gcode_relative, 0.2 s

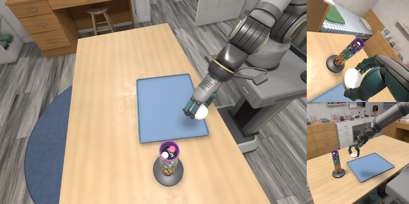R 432 220 215, 1 0 -100, 95 32 0, 44, tips 13 11 104, 20 68 105, 5 67 105. Base. Camera 597 437 606, -8 -58 -81, -97 23 -6

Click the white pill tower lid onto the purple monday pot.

G91 G1 X35.1 Y27.7 Z14.2 A0.1 B0.0 C0.3 S29.5
